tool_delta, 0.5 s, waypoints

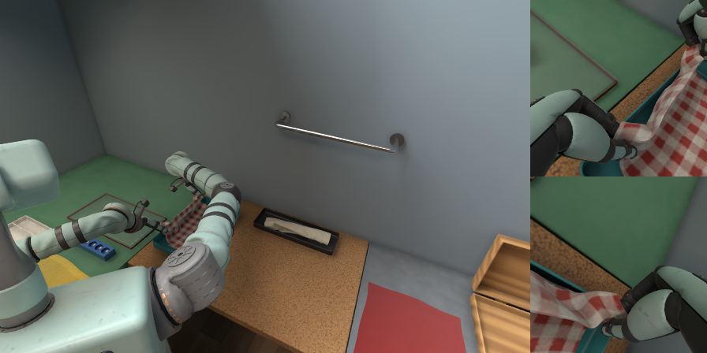R -241 697 896, 60 80 -7, -49 43 76, 0, tips 11 33 105, 17 40 105, 4 40 106. L -332 701 706, 75 64 15, 52 -43 -74, 0, tips 13 -33 106, 20 -40 105, 4 -40 106. Base. Camera 1559, 2 55 84, 100 -4 0

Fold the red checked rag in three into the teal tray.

R490459542531512475500t503520492i499489495m500495497 L497542540474501475501t502478491i495511495m500506496 B500500501
